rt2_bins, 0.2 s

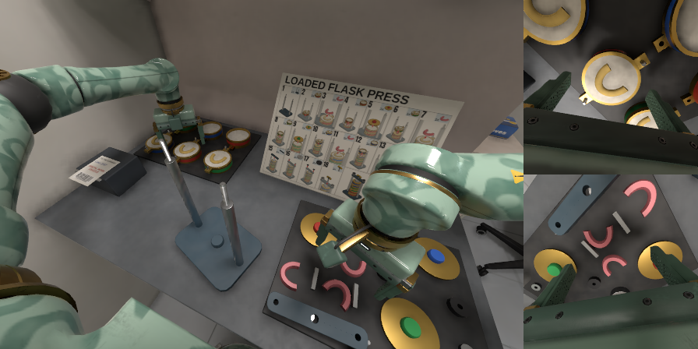R 345 -62 96, 0 -1 -100, 45 89 -1, 110. L 556 480 61, -1 1 -100, 64 -77 -1, 110. Base. Camera 164 32 456, 64 27 -72, 39 -92 0

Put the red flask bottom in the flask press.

0 128 128 128 128 128 128 0 129 128 112 128 128 128 0 128 128 128
